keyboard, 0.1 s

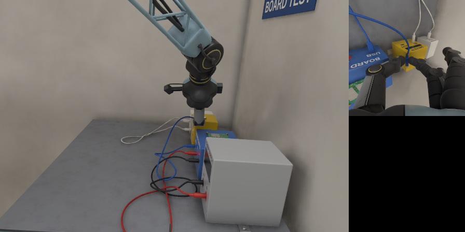R 98 247 842, 10 78 61, -1 -62 79, 4, tips 0 -15 175, 30 95 176, 0 12 177, -30 95 176. Camera 378, 2 29 96, 100 -7 0

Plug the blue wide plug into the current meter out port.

> d1 f1 w1 x4 middle 0 1 1
